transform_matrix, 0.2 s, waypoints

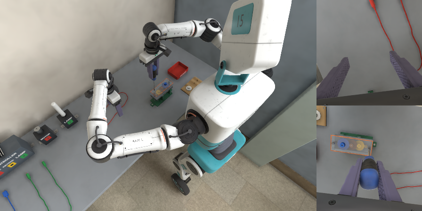R 417 111 281, 1 1 -100, -12 99 1, 29. L 426 367 186, 0 0 -100, 100 6 0, 87. Base. Camera -112 483 1006, 42 -32 -85, -62 -78 -2
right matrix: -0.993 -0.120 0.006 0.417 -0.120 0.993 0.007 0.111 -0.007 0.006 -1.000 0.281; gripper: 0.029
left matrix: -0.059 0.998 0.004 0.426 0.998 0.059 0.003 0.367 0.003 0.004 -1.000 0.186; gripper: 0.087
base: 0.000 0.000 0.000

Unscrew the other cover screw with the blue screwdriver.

right matrix: -0.951 0.310 0.008 0.418 0.310 0.951 0.004 0.099 -0.007 0.006 -1.000 0.293; gripper: 0.000
left matrix: -0.056 0.998 0.008 0.426 0.998 0.056 -0.002 0.367 -0.002 0.008 -1.000 0.186
